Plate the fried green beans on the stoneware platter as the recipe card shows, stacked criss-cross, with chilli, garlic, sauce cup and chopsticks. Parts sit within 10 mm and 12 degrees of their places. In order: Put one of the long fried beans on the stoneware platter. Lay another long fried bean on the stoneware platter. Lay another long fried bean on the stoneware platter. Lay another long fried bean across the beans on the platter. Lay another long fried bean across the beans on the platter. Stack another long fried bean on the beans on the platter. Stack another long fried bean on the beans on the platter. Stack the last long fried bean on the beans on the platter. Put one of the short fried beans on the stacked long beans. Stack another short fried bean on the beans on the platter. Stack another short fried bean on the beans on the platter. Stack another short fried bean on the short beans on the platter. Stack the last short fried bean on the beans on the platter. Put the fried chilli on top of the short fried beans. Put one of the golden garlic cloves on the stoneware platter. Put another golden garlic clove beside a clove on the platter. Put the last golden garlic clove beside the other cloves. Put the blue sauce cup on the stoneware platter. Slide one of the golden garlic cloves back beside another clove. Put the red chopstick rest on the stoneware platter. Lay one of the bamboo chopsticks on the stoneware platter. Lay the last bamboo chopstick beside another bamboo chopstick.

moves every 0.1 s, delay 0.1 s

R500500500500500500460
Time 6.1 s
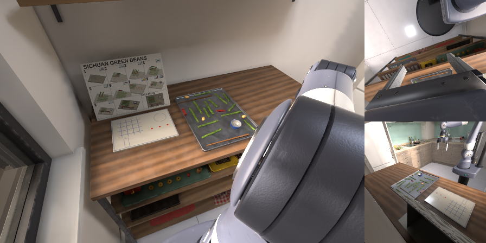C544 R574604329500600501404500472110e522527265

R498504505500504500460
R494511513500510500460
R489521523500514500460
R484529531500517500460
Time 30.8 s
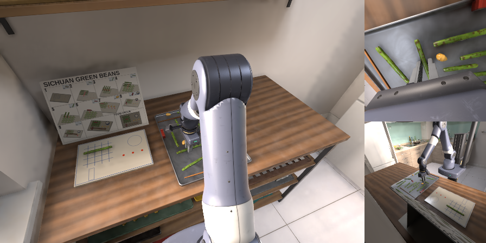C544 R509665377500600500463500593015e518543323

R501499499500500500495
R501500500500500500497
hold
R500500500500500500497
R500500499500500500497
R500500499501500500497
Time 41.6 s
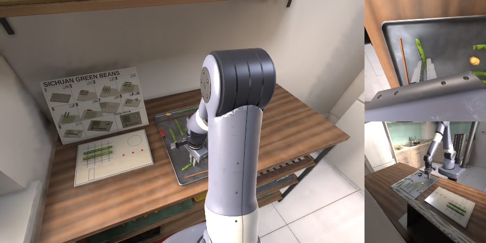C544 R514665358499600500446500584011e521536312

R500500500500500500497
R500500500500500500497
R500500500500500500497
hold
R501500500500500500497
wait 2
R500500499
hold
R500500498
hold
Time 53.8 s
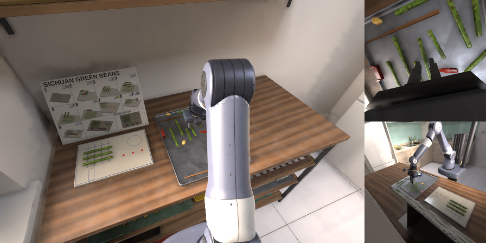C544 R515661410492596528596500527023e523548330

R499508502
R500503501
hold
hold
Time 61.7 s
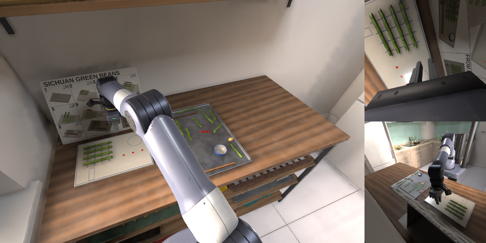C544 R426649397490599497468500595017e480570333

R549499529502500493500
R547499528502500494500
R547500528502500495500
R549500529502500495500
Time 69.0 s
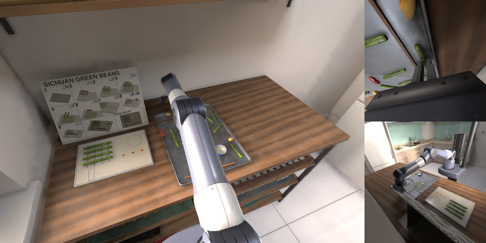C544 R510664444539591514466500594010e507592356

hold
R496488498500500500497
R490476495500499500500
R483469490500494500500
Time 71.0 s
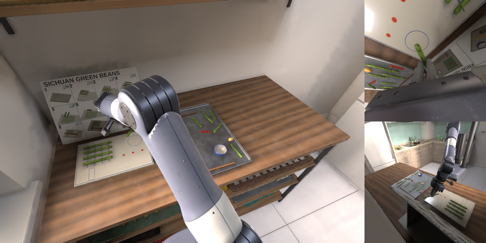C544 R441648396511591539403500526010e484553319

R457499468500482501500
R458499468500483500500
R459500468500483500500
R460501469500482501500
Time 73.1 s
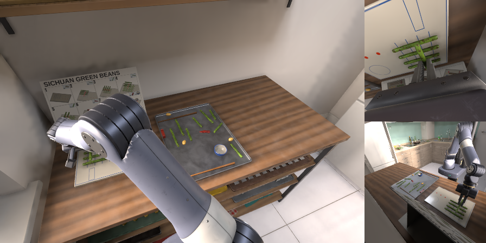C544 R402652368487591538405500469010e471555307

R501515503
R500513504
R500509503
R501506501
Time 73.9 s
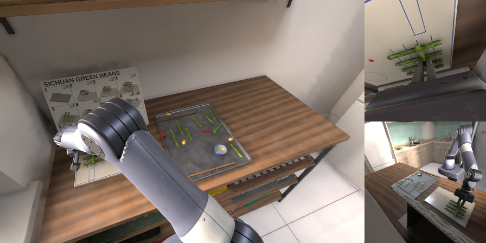C544 R402660370487591539405500469010e468559309

hold
hold
hold
hold
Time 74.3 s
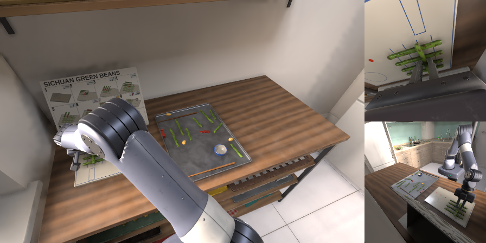C544 R402660370487591538405500469017e468560309

hold
R503488494
R506477492500500500506
R518476500499500499500
R531484511497499498500
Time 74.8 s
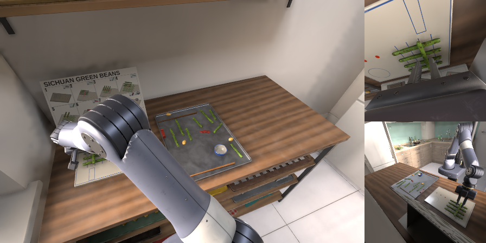C544 R404654368487591538405500469023e470556308

R541491519495499498500
R546495522494500498500
R549497524494500498500
R549498523495500498500
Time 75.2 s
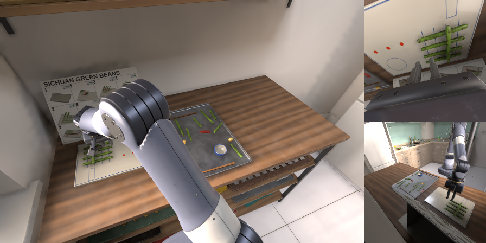C544 R422650377490594531405500468023e480550311

R549498523495500498500
R549499523494500498500
R549499523494500498500
R549499523495500498500
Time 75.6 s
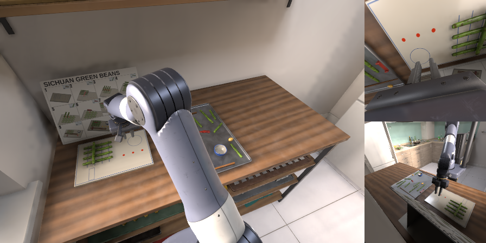C544 R443650387492597523405500468023e490548316

R548499523495500498500
R549499523495500498500
R548499523494500498500
R548499522494500497500
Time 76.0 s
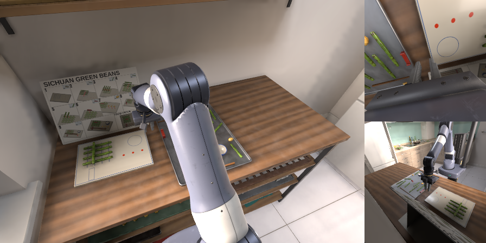C544 R464650397495599515405500468023e499548323

R548500522495500497500
R548500522495500498500
R545502521495499498500
R541504519495499498500
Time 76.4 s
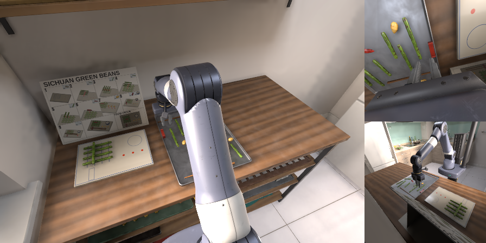C544 R485650406498600507406500467023e507551330

R531507515496500498500
R523508510497500498500
R511505504498500499500
hold
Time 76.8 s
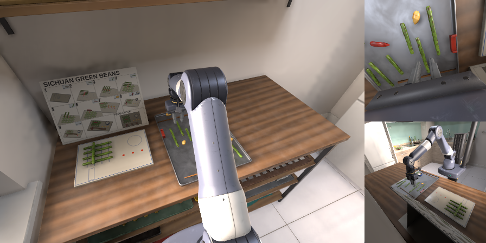C544 R497653412500600500406500466023e513557337

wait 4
R500499499
hold
hold
hold
R502510500
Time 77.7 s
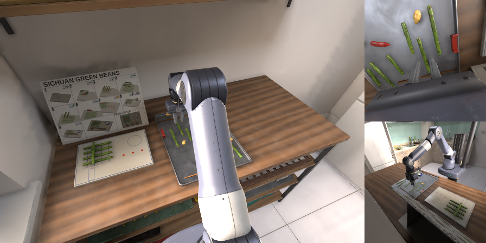C544 R497653412500600500406500467023e513558338

R503520500500501500500
R503523500
R501518499
R501513499
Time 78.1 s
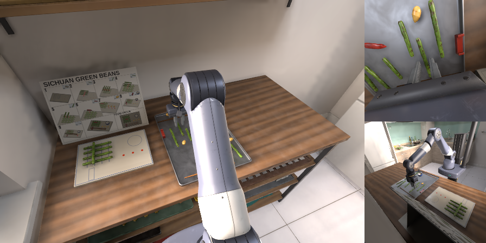C544 R498660412500600500405500467023e513560341

R500508499
hold
hold
R501499499500500500494
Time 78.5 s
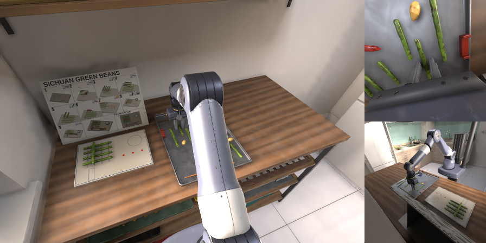C544 R498665412500600500405500467023e512562342

hold
R501499500500500500494
R501499500500500500494
R501499499500500500495
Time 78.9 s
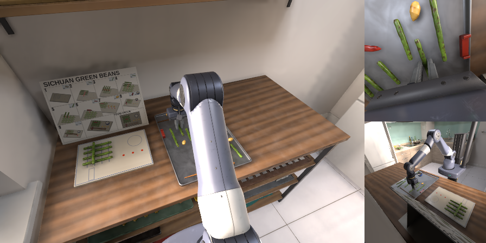C544 R498665412500600500405500467015e512562342

R500499499500500500497
hold
R500499499501500500497
R501499499501500500497
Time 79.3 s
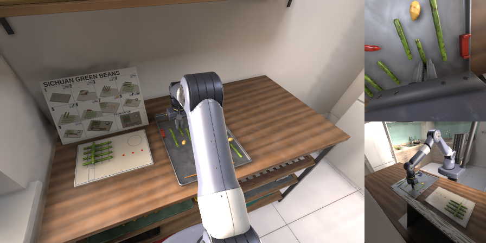C544 R498665412500600500405500467011e512562342

R501500499500500500497
R501500499500500500497
hold
hold
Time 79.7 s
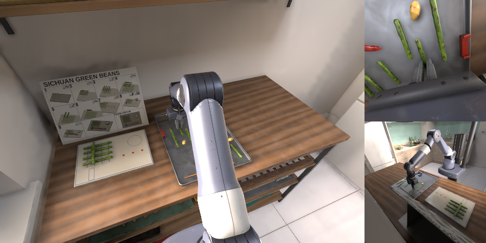C544 R498665412500600500405500468010e512562342

R500488499
R499476499
R491470495
R480472490
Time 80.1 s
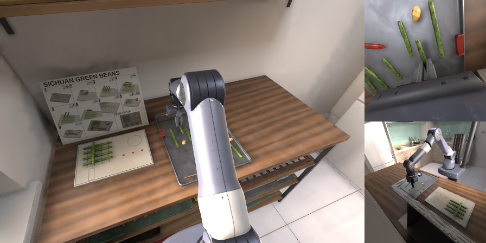C544 R497658412500600500405501468010e512560340

R468478484
R459484480
R455491478
R455497478
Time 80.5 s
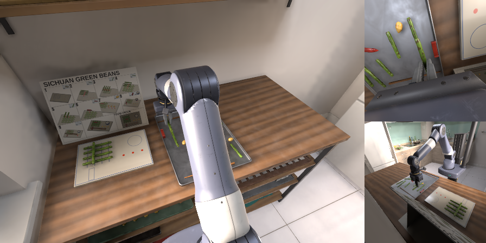C544 R482650405501600500405501467010e507555334

R455499478500501501500
R455499478
R454499478
R455499478
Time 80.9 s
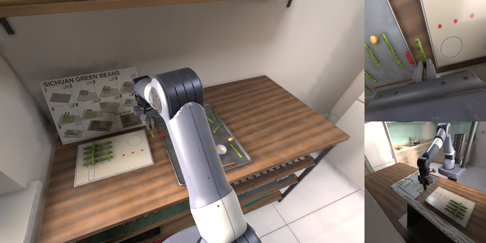C544 R461649396500600500405500468010e498554329

R455498478
R455499478
R455500478
R455499478
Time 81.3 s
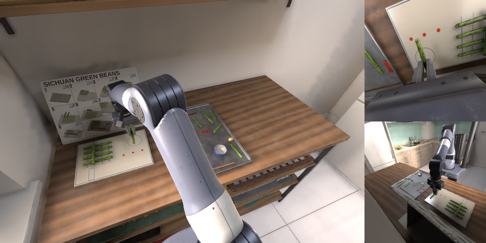C544 R441649387500600500405500468010e488556326

R455499478
R456500478500501500500
R458502480
R461503481
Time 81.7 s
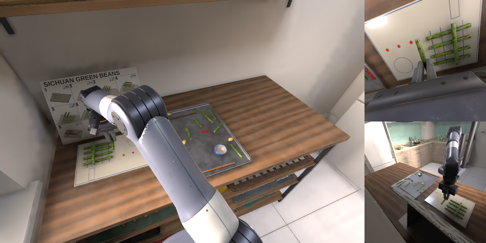C544 R421649378500600500405500469010e478561322

R472506485500500501500
R481507490
R491504495
R498501498
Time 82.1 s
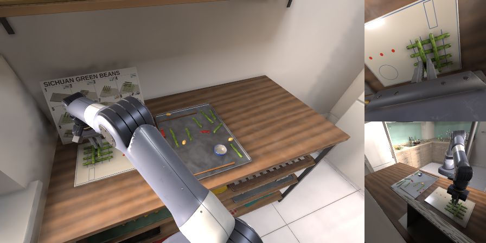C544 R409652373500600500405500469010e470567321

hold
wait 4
R502499500
hold
hold
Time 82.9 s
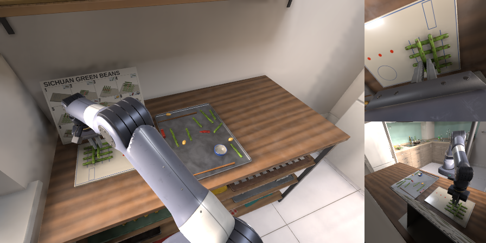C544 R409653373500600500405500469010e470567321

hold
R501506499
R501513499
R501515499
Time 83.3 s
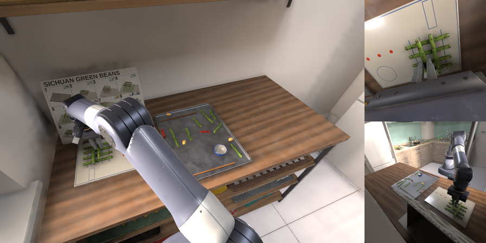C544 R409655373500600500405500469010e470567321

R501512499
R501509499
R501505499
R501502500
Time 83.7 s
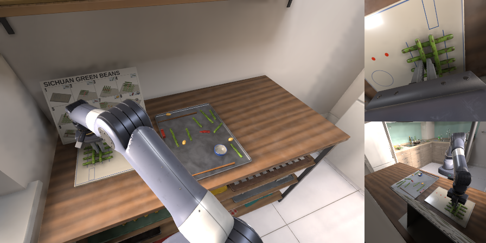C544 R409660373500600500405500469010e469570322

hold
hold
hold
R501499499500500500507
hold
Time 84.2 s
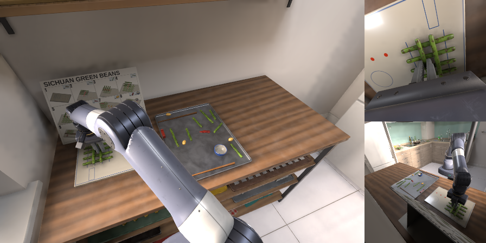C544 R409660373500600500405500469010e468570322

hold
hold
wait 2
R501487500
R504476500500500500506
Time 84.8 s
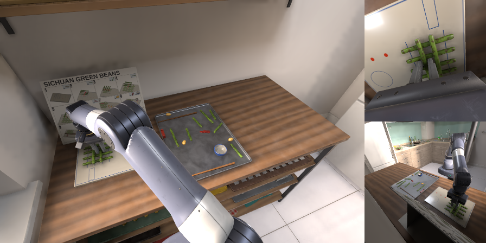C544 R409660373500600500405500469017e468570322

R518475504
R534483509
R546488513500499500500
R551493514
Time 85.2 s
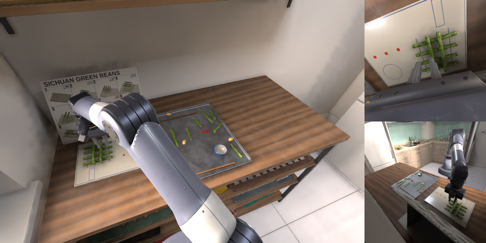C544 R416652375500600500405500469023e474563321

R554496515
R556498515
R555499514
R554499515500499500500
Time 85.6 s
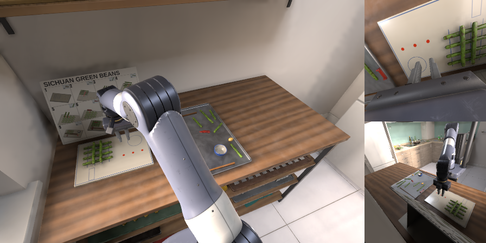C544 R439650381500600500405500468023e486554322

R555499516
R554499515
R554499515
R555499515
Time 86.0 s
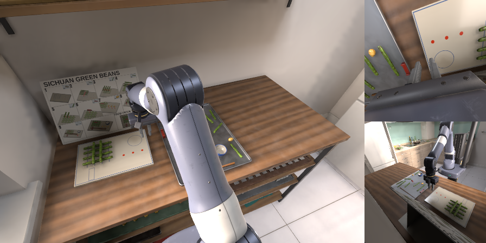C544 R463650388499600500405499467023e498549324

R551502513500499499500
R545504512
R535506509
R525508506
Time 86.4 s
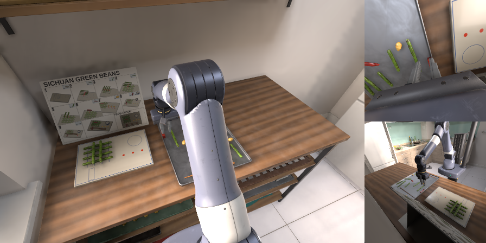C544 R485651394500600500406500467023e508548326

R513505503500500500500
hold
hold
hold
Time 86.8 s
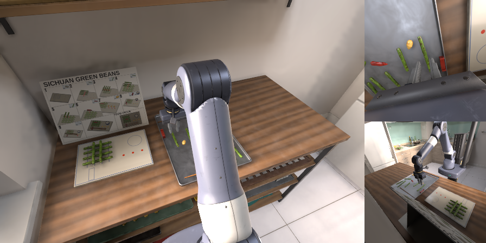C544 R492653395500600500406500467023e511548328

hold
hold
R499500499
hold
hold
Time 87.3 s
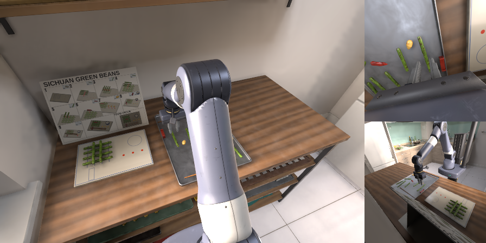C544 R491653395500600500406500467023e511548328

hold
R501510498
R501520498500499500500
R501522498
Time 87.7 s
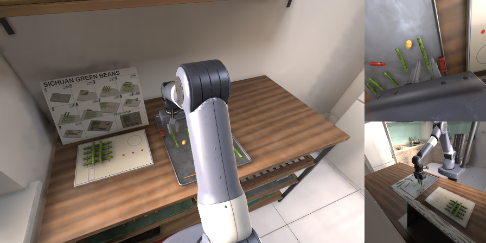C544 R491655395500600500406500467023e510549329

R500518499
R500513499
R501508499
R501503499
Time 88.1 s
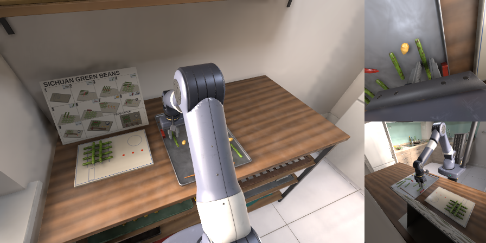C544 R491664395500600500406500466023e509552332

hold
R500499499500500500494
hold
hold
